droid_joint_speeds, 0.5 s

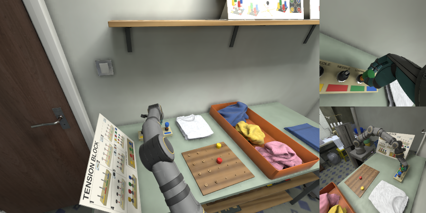R joints -25 55 -44 65 20 40 28, 669 -38 890, -1 2 -100, 82 -57 -1, 20, tips 14 23 104, 21 55 106, 5 56 106. Torso joints 490. Base. Camera 26 136 1482, 80 -22 -56, -27 -96 0

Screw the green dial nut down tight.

[0.18, 0.41, -0.22, -0.81, -0.03, 0.82, 0.92, 0.93, -0.002, 0.001, -0.001, 0.000, 0.000, 0.000, 0.000, 0.000, 0.000, 0.000, 0.000, 0.000, 0.000]
